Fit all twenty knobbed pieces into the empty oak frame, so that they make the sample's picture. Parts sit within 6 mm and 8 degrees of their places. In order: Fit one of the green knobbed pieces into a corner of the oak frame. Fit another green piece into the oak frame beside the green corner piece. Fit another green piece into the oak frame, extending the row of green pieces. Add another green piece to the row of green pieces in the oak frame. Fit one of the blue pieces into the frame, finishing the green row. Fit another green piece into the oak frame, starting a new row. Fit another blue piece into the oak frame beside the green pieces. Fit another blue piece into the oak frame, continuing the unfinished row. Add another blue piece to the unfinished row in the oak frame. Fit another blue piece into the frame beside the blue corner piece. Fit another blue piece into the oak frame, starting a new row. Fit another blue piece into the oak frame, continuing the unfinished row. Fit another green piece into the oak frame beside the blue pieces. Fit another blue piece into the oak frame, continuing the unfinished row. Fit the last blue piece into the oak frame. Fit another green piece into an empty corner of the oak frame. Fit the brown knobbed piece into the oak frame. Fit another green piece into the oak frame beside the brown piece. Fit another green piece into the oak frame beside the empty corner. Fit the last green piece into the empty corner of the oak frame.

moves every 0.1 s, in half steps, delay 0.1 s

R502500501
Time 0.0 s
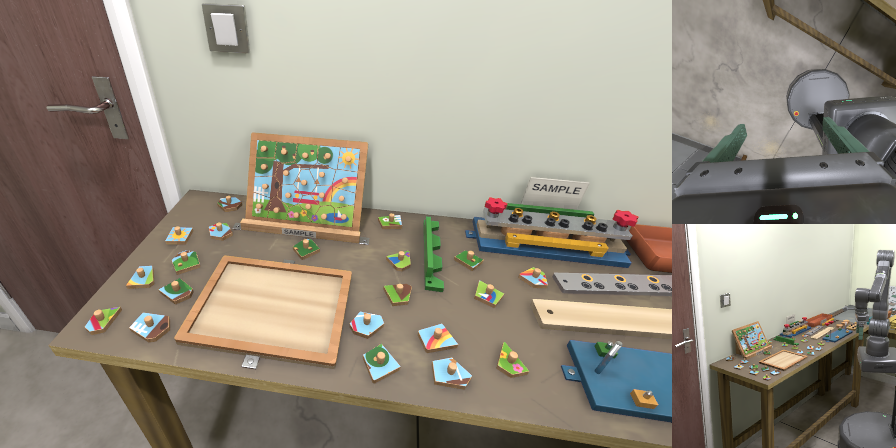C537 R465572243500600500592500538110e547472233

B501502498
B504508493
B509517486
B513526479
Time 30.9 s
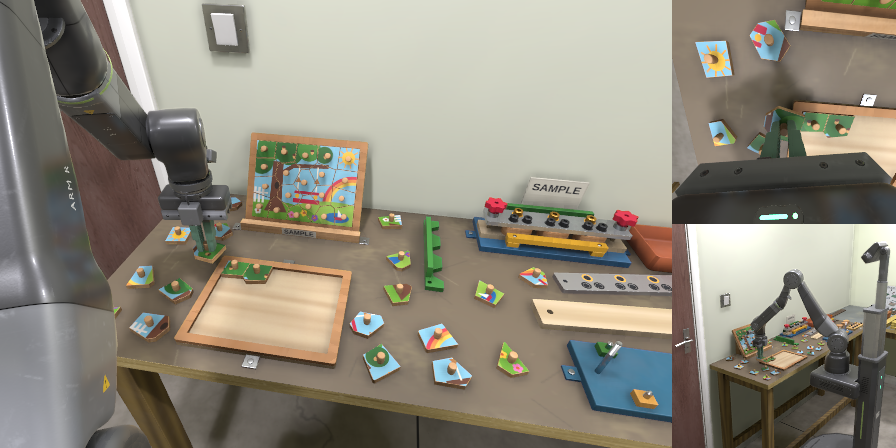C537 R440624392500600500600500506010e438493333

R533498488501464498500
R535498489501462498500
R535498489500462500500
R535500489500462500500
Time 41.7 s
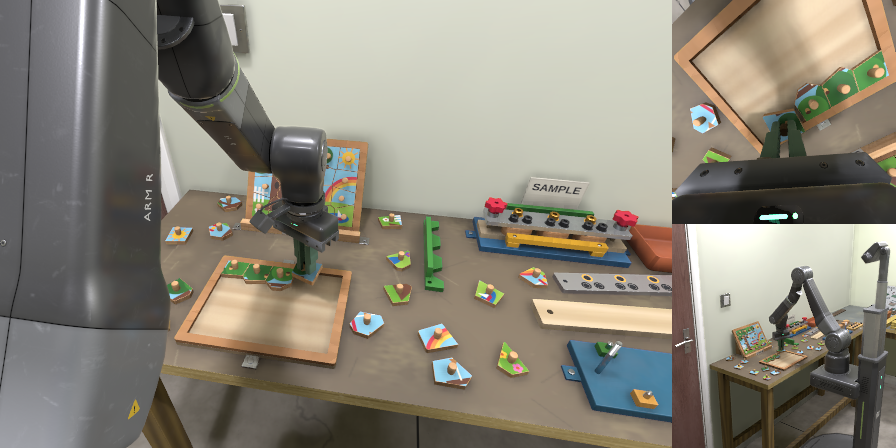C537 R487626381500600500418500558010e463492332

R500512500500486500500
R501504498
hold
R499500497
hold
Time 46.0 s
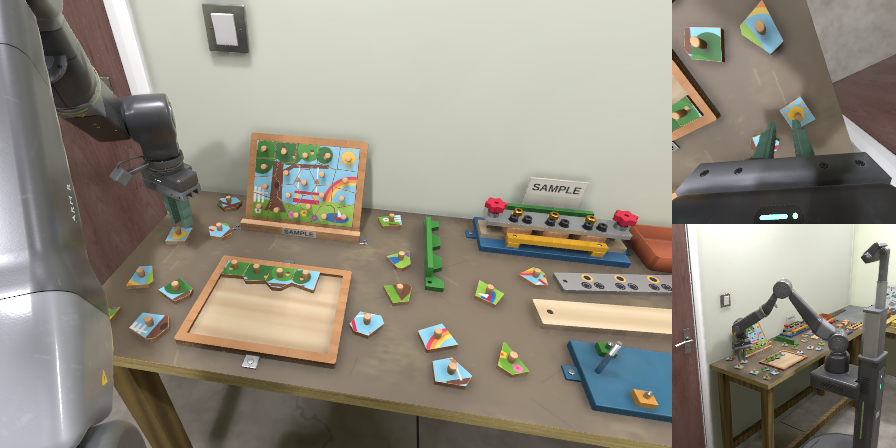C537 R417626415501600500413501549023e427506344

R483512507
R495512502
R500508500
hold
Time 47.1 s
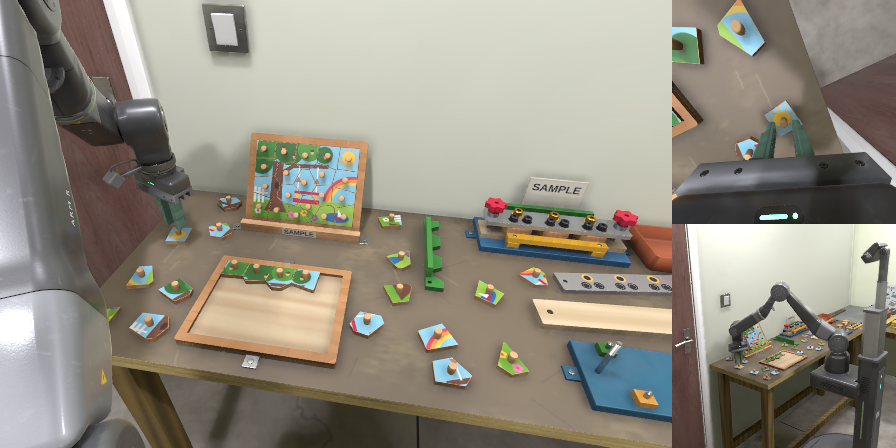C537 R414629417500600500413500549023e424510346

hold
hold
R501510498
R501524498
R501528498
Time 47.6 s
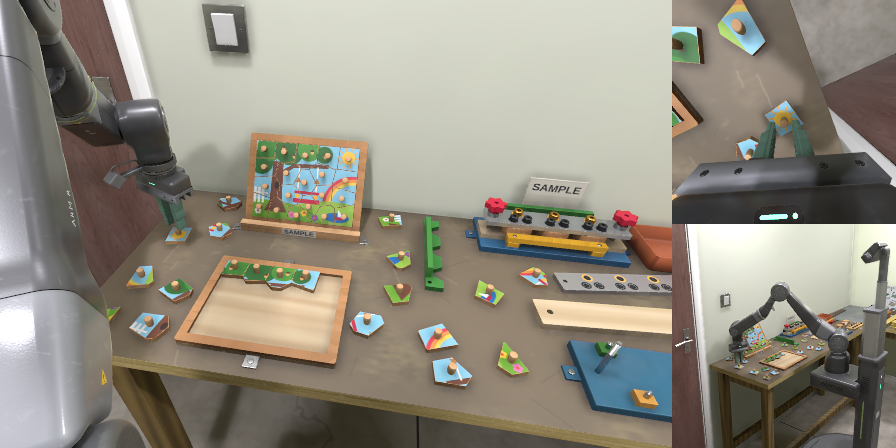C537 R414630417500600500413500549023e424510347

R501520498
R501508498
hold
hold
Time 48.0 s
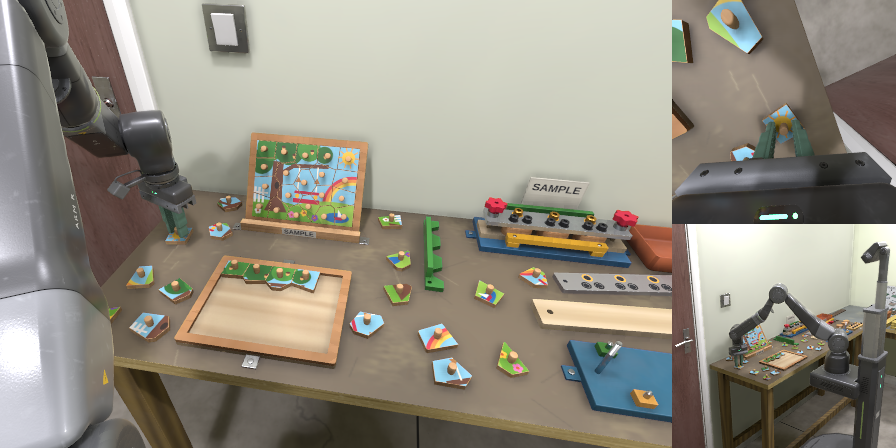C537 R414634417500600500413500549023e423513349

R501498498500500500477
hold
hold
hold
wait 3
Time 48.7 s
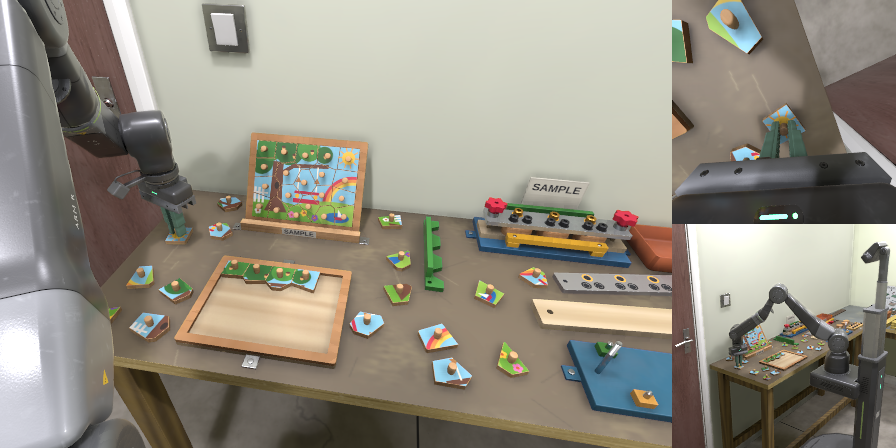C537 R414634417500600500413500549011e423513349

hold
R503480499
R504460497500502500500
R505450496500512500500
R508452493499524502500
R515468492499532502500
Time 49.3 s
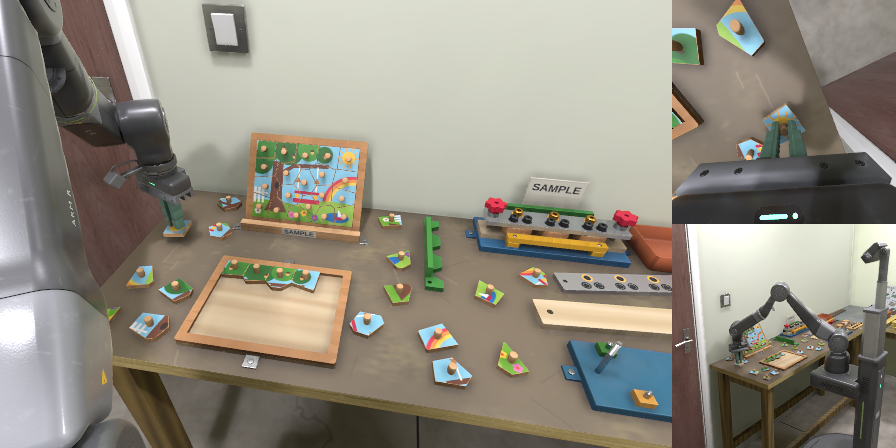C537 R414628416501600500415500552011e424509346

R523484490500536500500
R531494485500538500500
R536496483500538500500
R540498480500538500500
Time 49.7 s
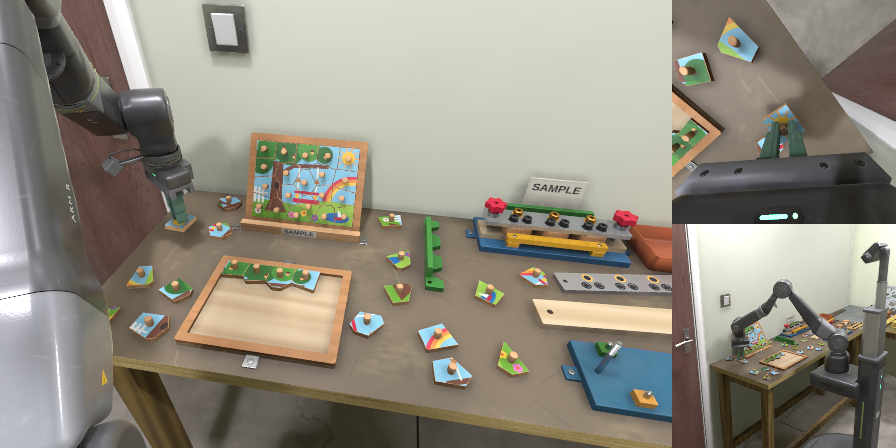C537 R419624415500600500431500573011e427505344

R540498480500538500500
R540498480500538500500
R541498479500538500500
R541498479500538500500
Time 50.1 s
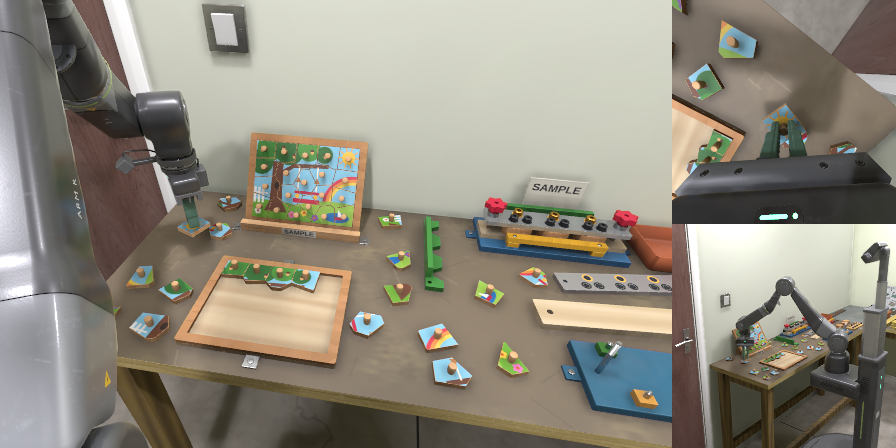C537 R427623411500600500455500589011e432503342

R542498481501538498500
R542498481500536500500
R540498480500536500500
R541498479500538500500
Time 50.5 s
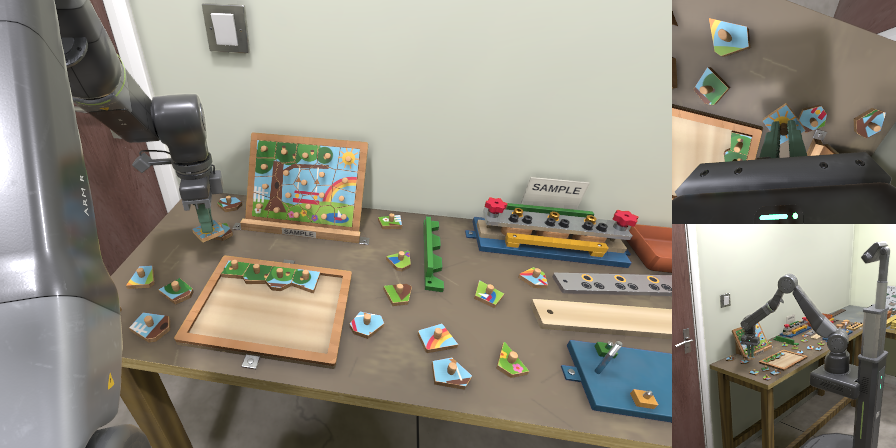C537 R436623407500600500482500598011e436500340

R540498480500538500500
R540498480500538500500
R540500480500538500500
R540498480500538500500
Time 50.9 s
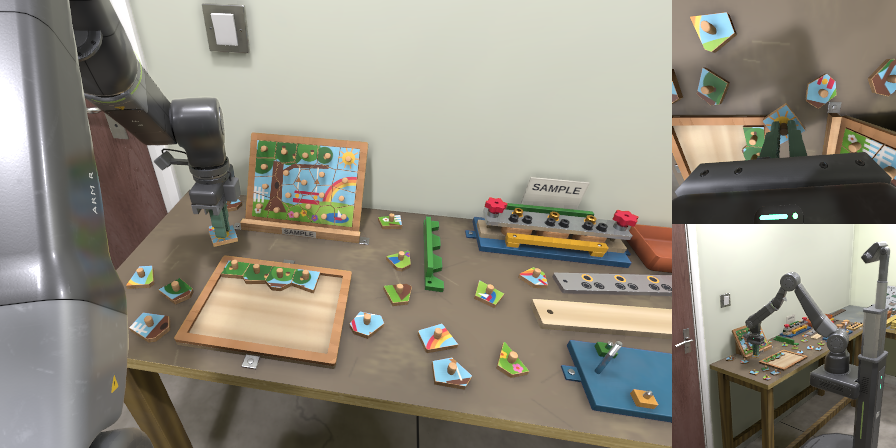C537 R444623403500600500511500599011e440498339

R540498480500538500500
R540498480500538500500
R540498480500536500500
R541498479500536500500
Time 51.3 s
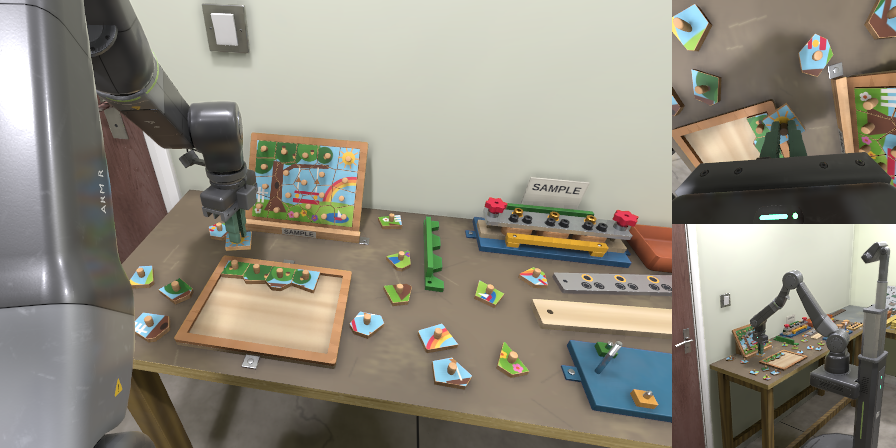C537 R453623399500600500539500592011e445496337

R537498481500536500500
R524500488500522500500
hold
hold
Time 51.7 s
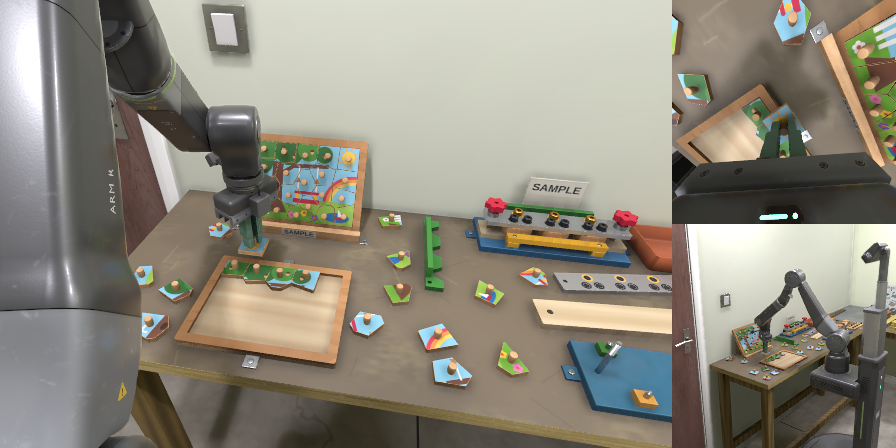C537 R460623396500600500559500581011e449495336

hold
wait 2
R498498499
R498498499500502500500
hold
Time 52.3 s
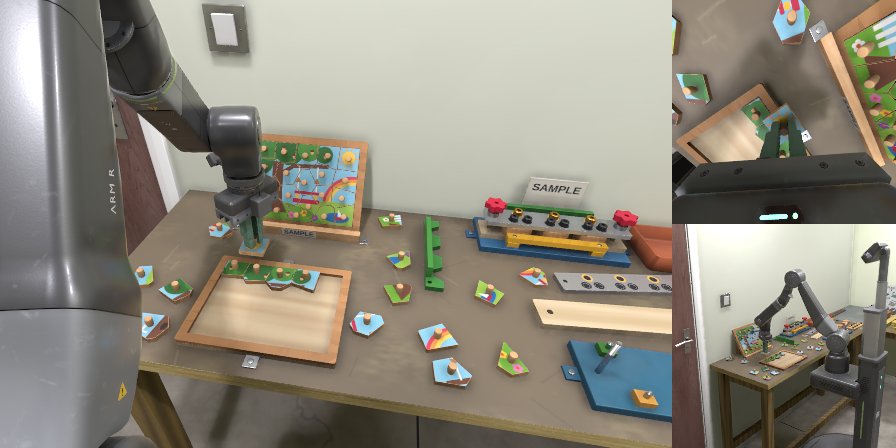C537 R460624396500600500559500581011e449495336

hold
R516498491500516500500
R532498483500532500500
R541498479500538500500
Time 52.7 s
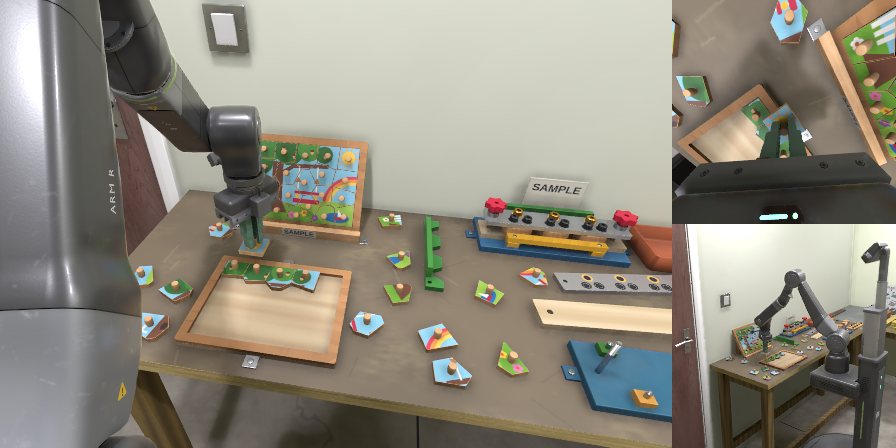C537 R461624395500600500563500578011e449494336

R541500479500536500500
R540500480500536500500
R540498480500538500500
R540498480500538500500
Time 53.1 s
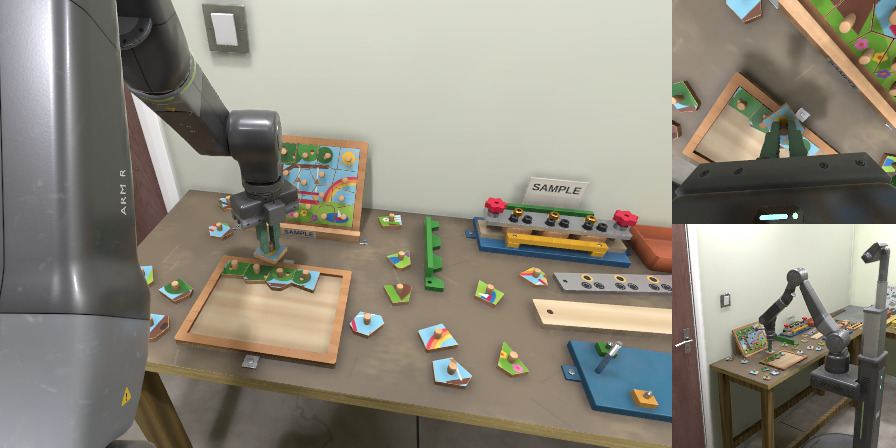C537 R470624391500600500582500557011e454493335

R540498480501538498500
R540498480501538498500
R540498480500538500500
R540500480500538500500
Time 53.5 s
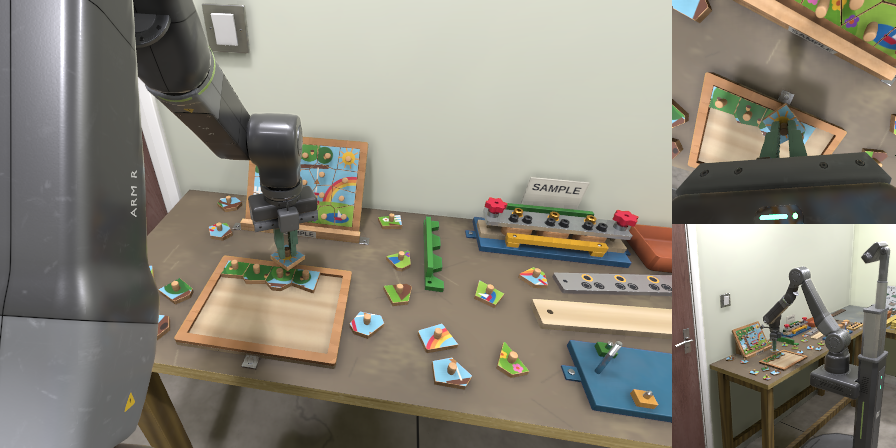C537 R479623388500600501595500531011e458492333

R540500480498538499500
R538498479500538500500
R538498479500538500500
R537498481500536500500
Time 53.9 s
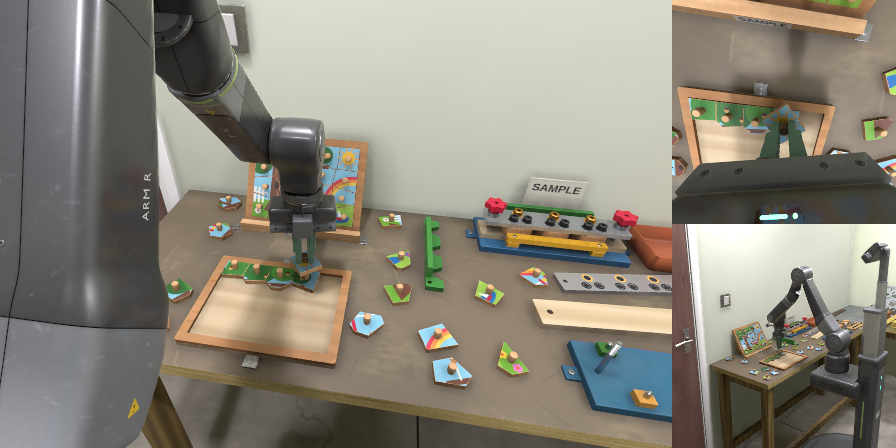C537 R487623384500600500600500503011e463492332

R536500483500536500500
R532500483500538500500
R525500486500538500500
R516502491500538500500
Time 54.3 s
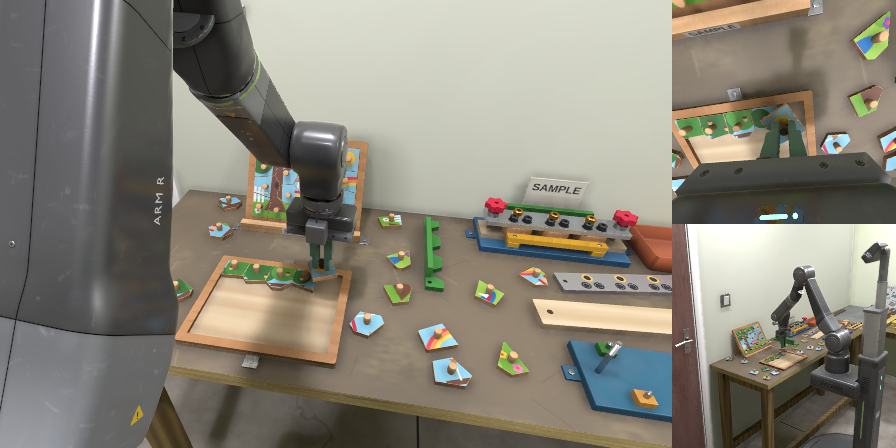C537 R495624380500600500597500475011e468491331

R510506494500538500500
R504516497500538500500
R501522498500536500500
R499520497500526500500
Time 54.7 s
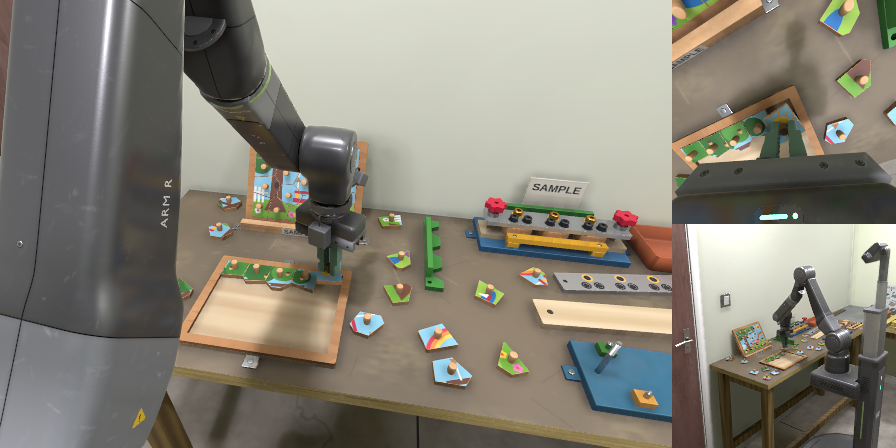C537 R498625379500600500585500448011e469492332

R499512497500516500500
hold
hold
hold
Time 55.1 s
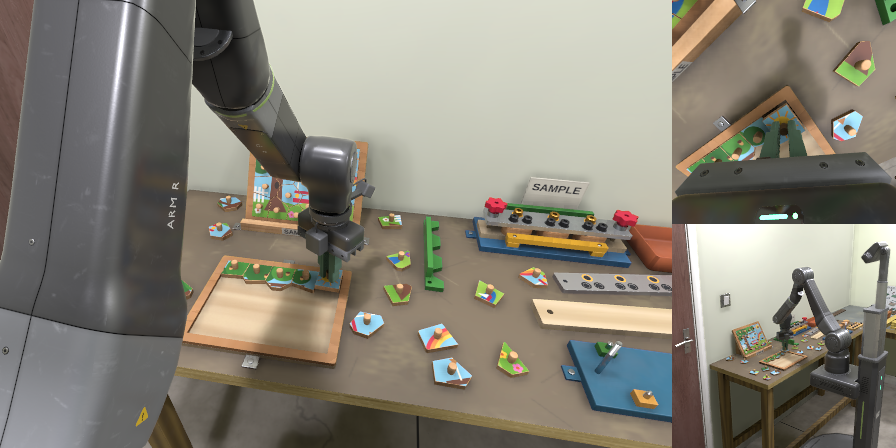C537 R498629379500600500577500436011e470494334

R498502499
R498506499501502498500
R498510499
R498512499
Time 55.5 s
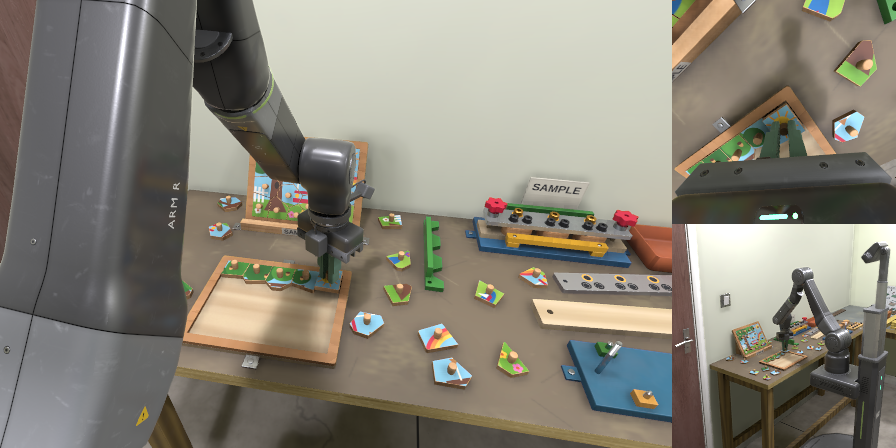C537 R498630379500600500577500436011e470494334

R500512500
R502510501
R500504500
hold
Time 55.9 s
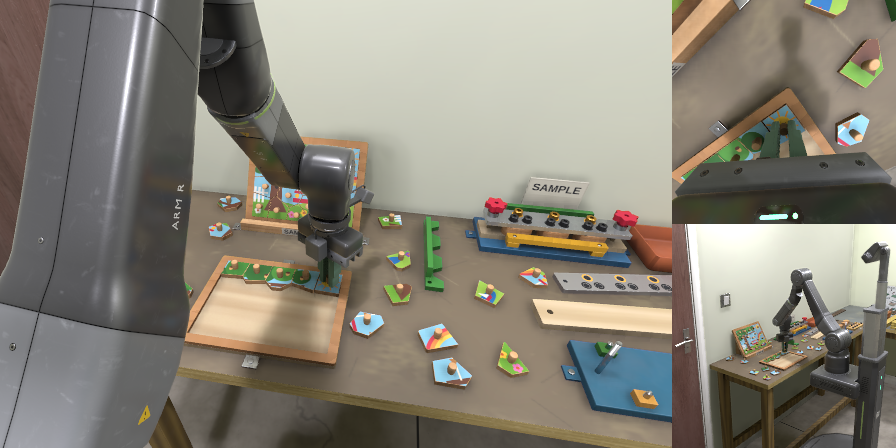C537 R498632379500600500577500436011e470496336

hold
R498500499500500500512
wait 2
R501500498
hold
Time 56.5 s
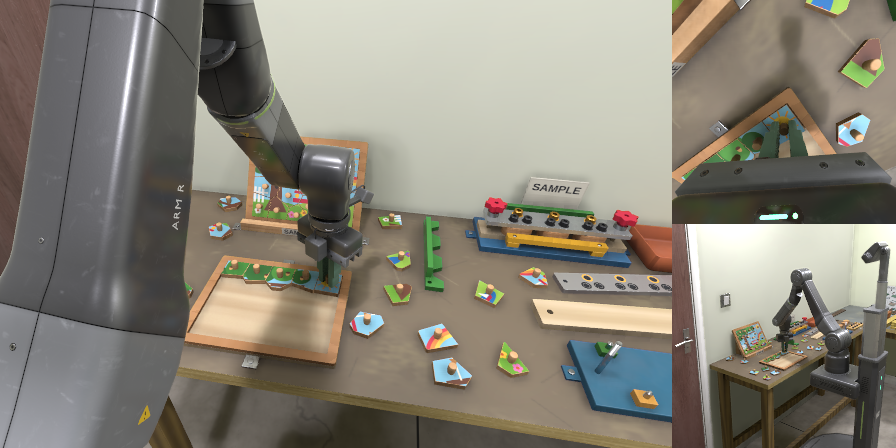C537 R498632379500600500577500436022e470496336

hold
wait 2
R499482497
R496466498
R489464499
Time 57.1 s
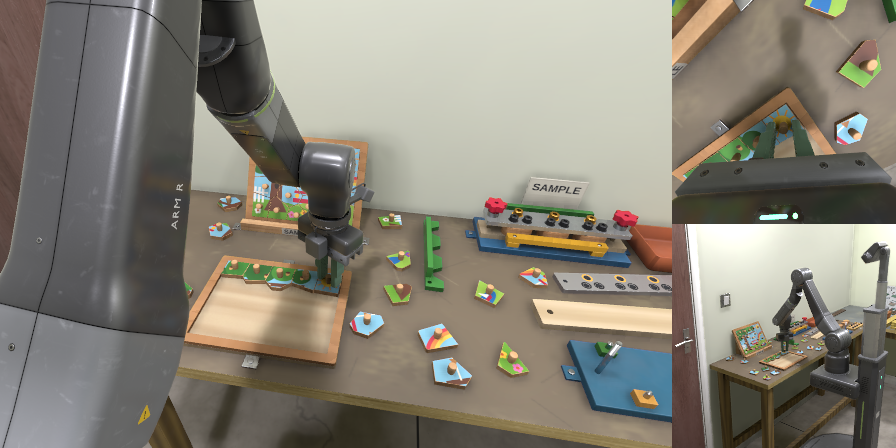C537 R498630379500600500577500436023e470495336

R477472497
R454484496
R435494495
R417500495
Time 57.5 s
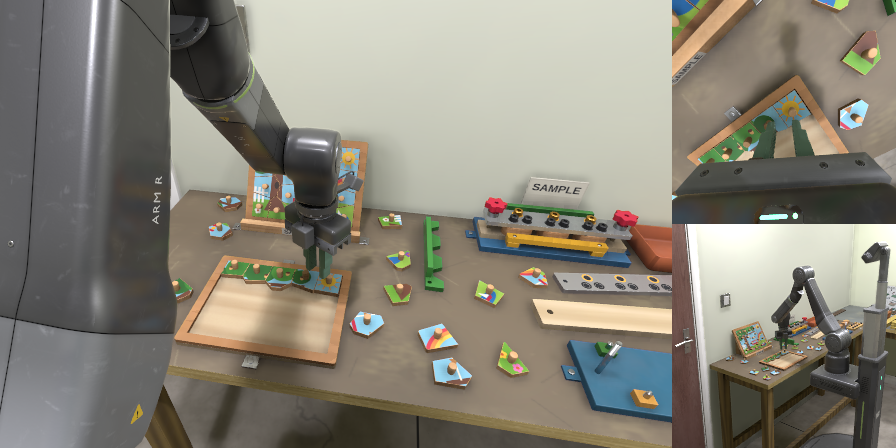C537 R493625379500600500577500436023e466492331

R408498494
R402498493
R402500493
R402500493501498503500
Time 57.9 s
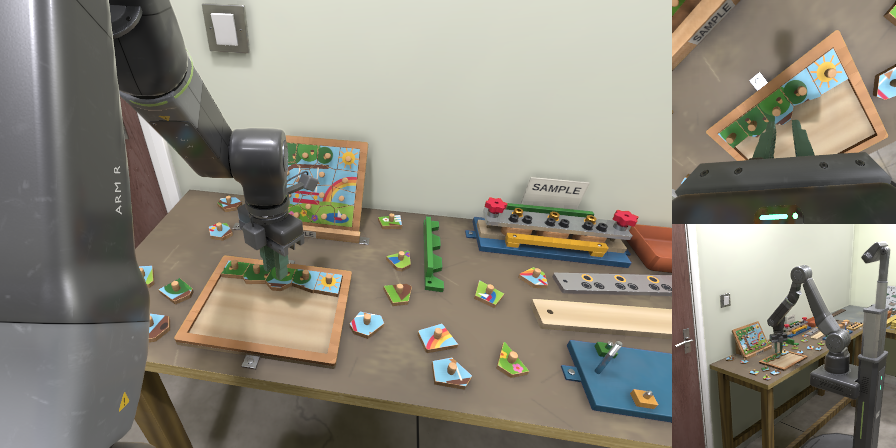C537 R471625378501600500577499436023e455490329

R402498493
R402498493
R402498493
R404498494
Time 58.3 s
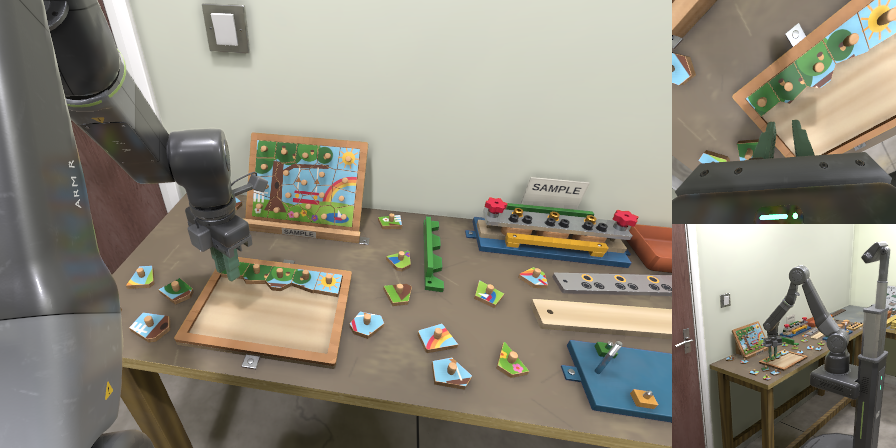C537 R449626377500600500577500437023e444489327

R407498492
R422500493
R439504495
R463508496
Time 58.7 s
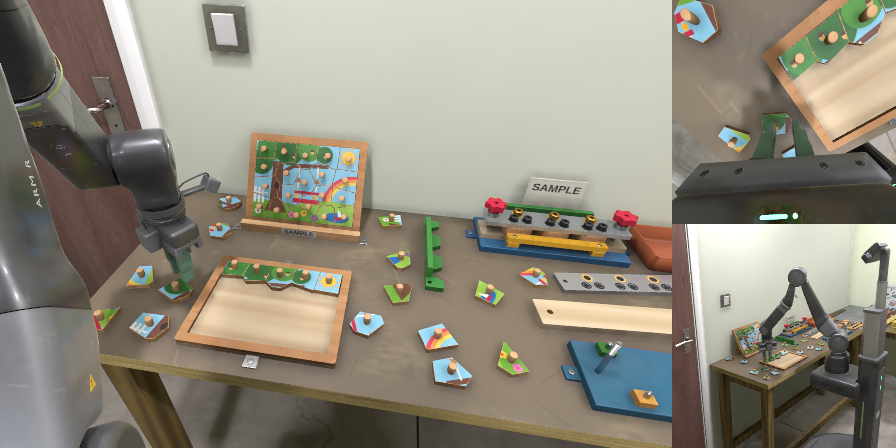C537 R431626375500600500577500437023e433489325

R481512497
R494512499
R500510500
hold
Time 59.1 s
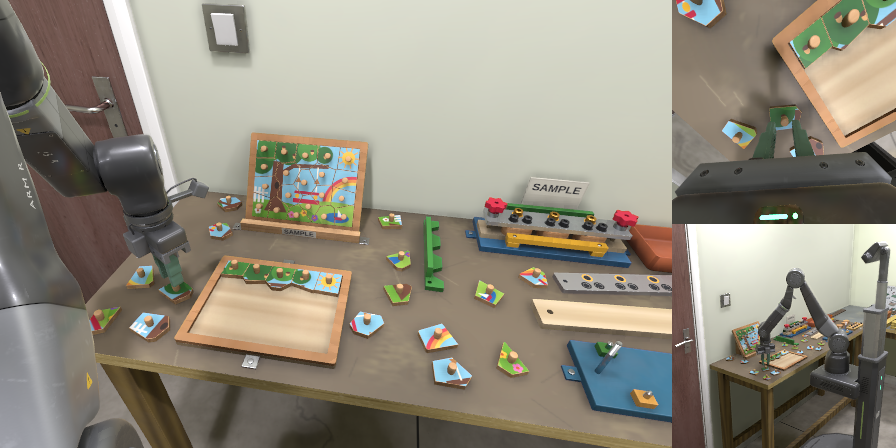C537 R427628375500600500577500437023e430491326

hold
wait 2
R501512498
R501526498
R501528498
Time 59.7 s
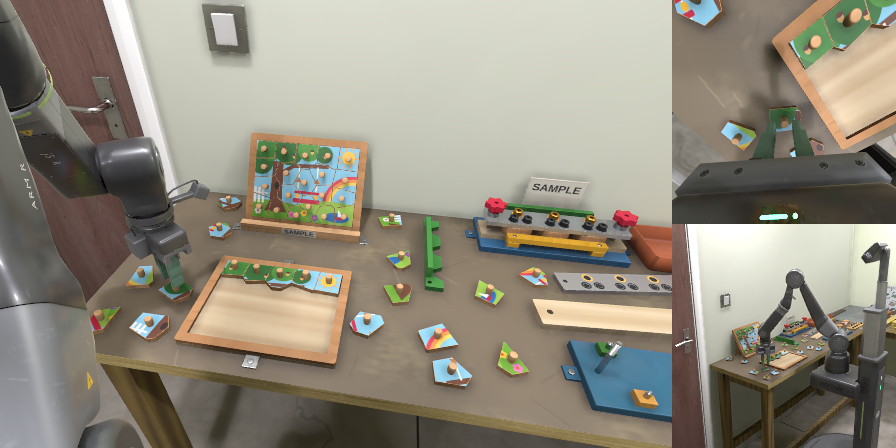C537 R427630375500600500577500437023e430492327

R502520496
R502510496
hold
hold
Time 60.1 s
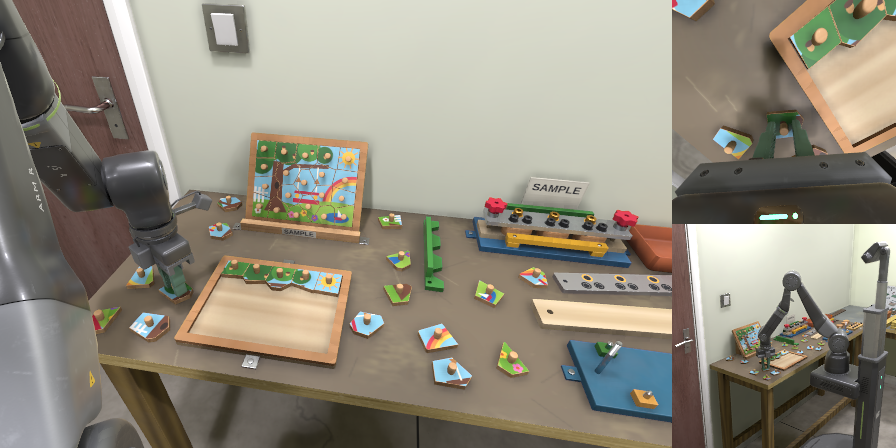C537 R427634375500600500577500437023e428494331

R501498498500500500477
hold
hold
hold
hold
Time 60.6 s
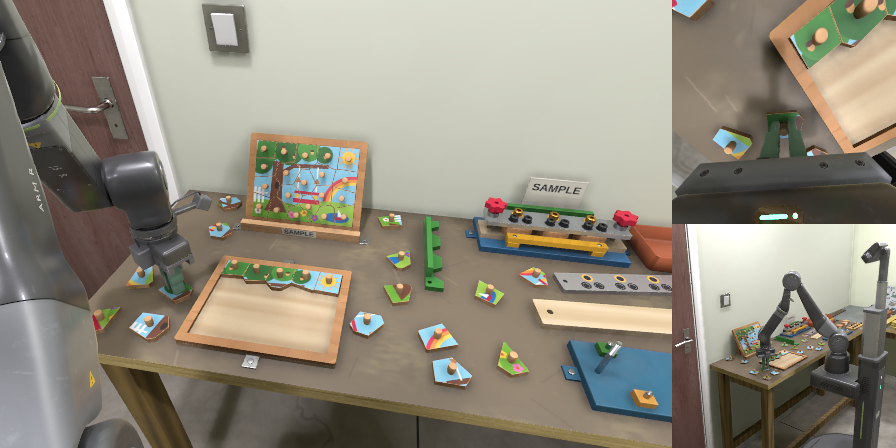C537 R427634375500600500577500437011e428494331

hold
R501480498500498500500
R503460499500496500500
R514450499500486500500
R531454501500476500500
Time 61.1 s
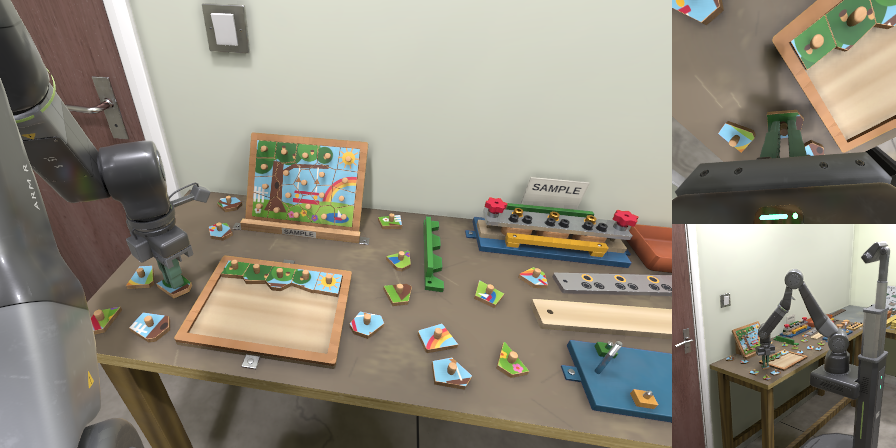C537 R427630375500600500578500438010e429492328

R559468504500468500500
R582486507500464500500
R587498507500462500500
R578506507501462498500
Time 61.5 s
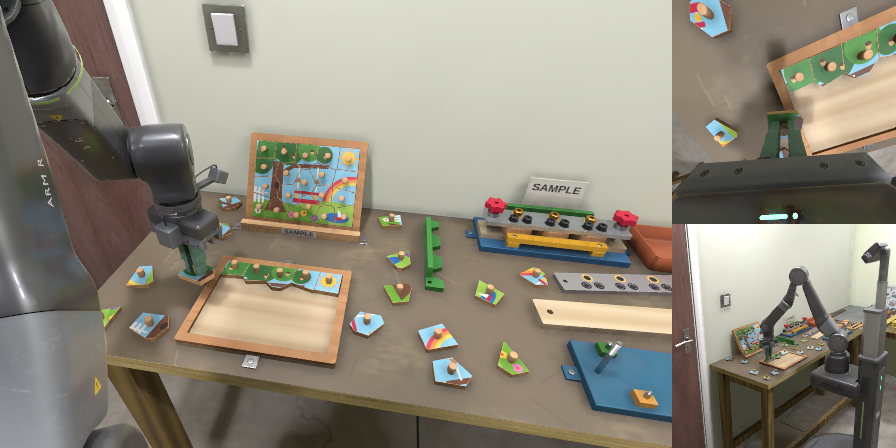C537 R441624377499600500592501460011e437488325

R553516503501462498500
R527522501501464498500
R512520499501472498500
R503514499500482500500
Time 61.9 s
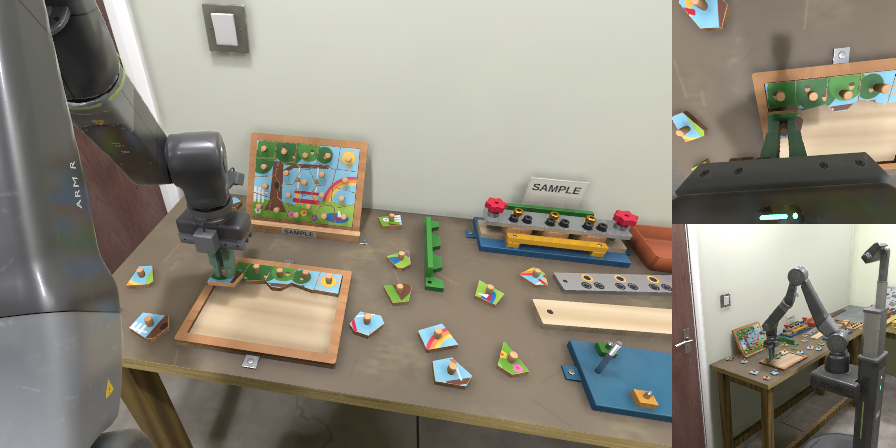C537 R450627378500600500599500486011e443490329

R499506497500492500500
hold
hold
R501498498
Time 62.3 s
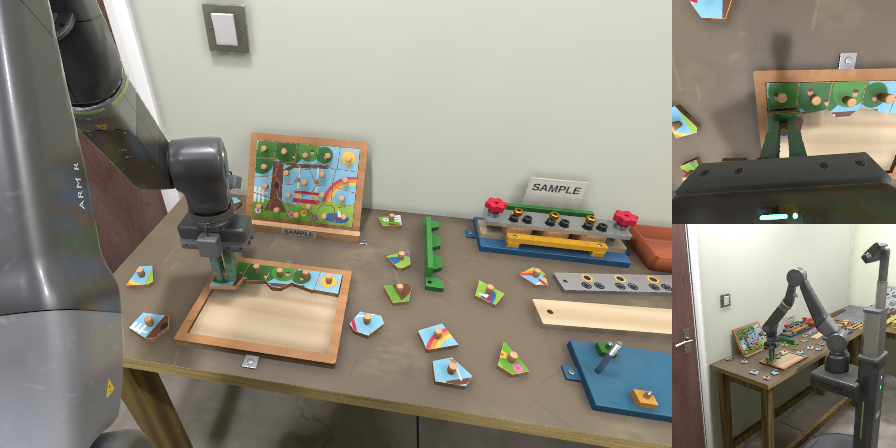C537 R450629378500600500600500492011e443491330

hold
R501502498
R501506498
R501510498
R501512498
R498512499
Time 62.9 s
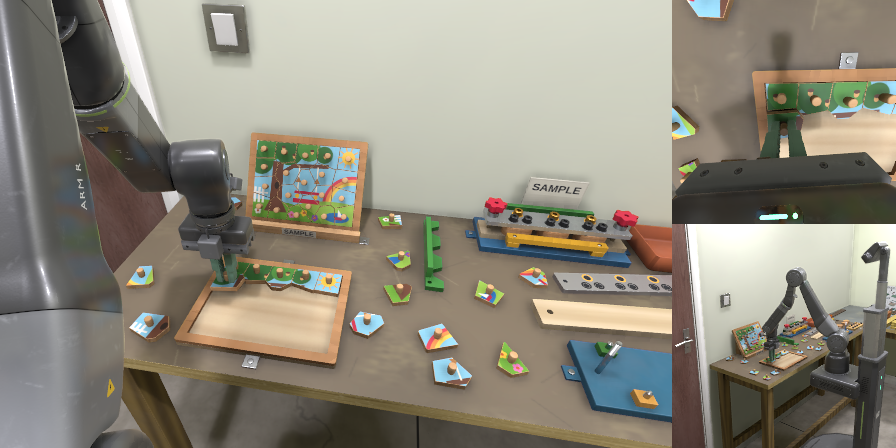C537 R451630378500600500600500492011e443492331

R497508501
R499504502
R501500498
hold
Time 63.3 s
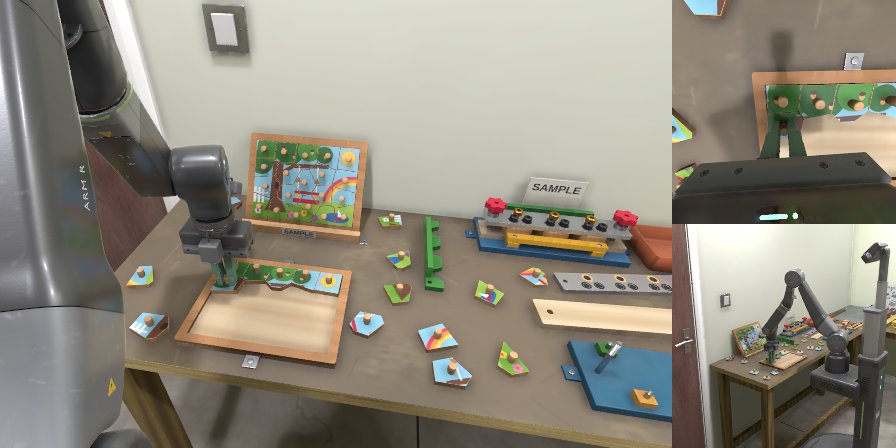C537 R450632378500600500600500492011e442493333

hold
R501498498500500500512
hold
hold
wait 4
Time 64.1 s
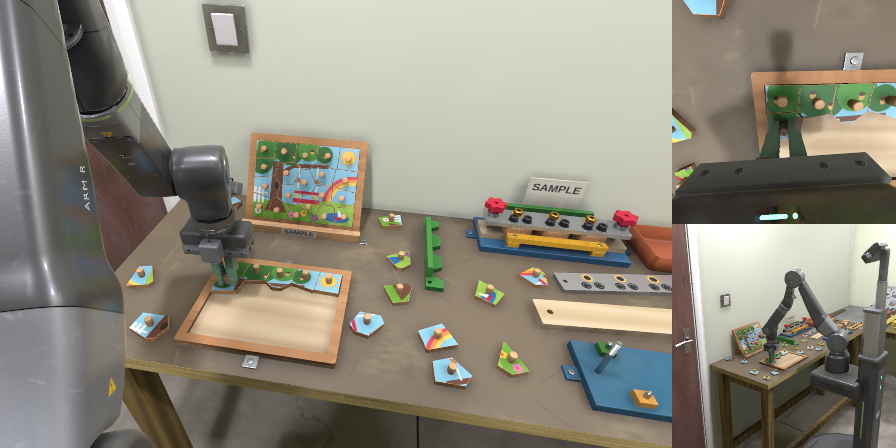C537 R450632378500600500600500491011e442493333

hold
hold
hold
R501482498
R500466500
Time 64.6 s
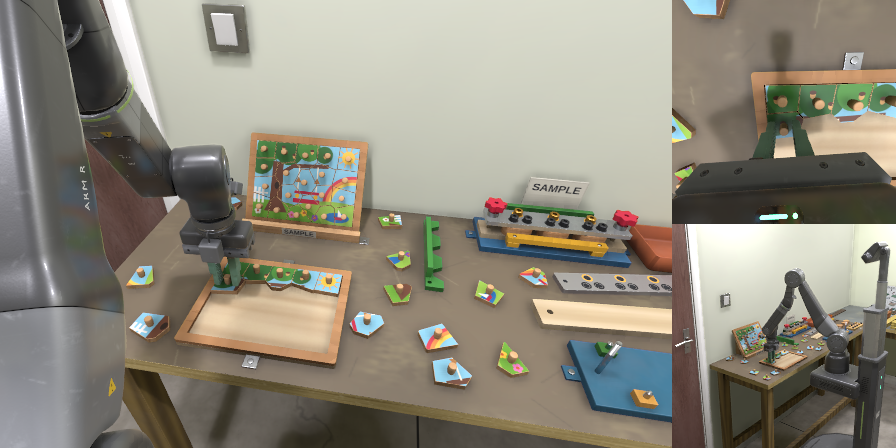C537 R450632378500600500600500492023e442493333

R497464510504504500500
R493474526510508498500
R488486553513510498500
R482494577513512498500
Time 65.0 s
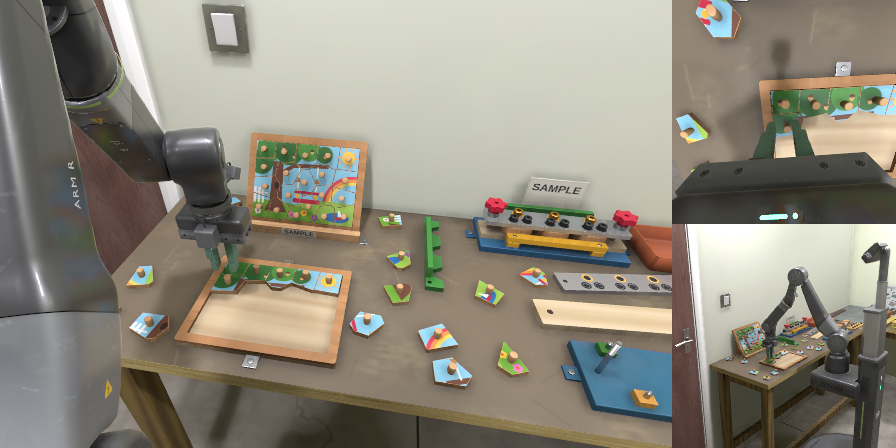C537 R449626382501600505599500488023e443490329

R478498597513512498500
R475498607514510499500
R476498609514510499500
R476498609515512497500
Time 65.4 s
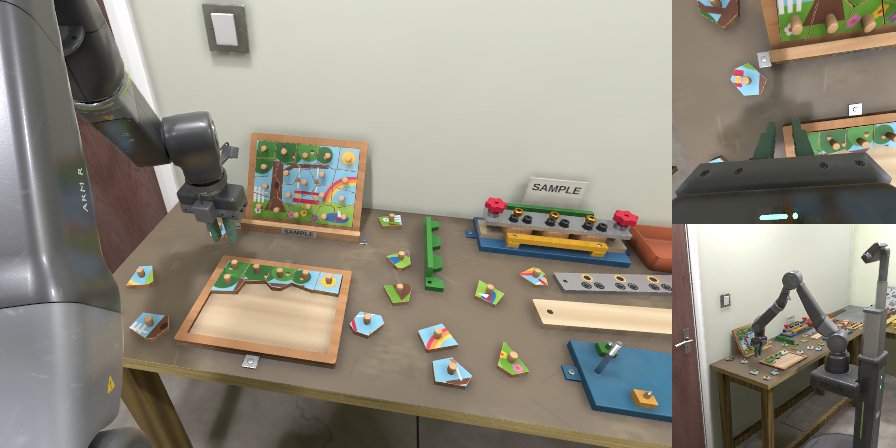C537 R445625401503599513598500480023e439495335

R475498611515512497500
R473496610515512497500
R476496609514512496500
R476498605514512496500
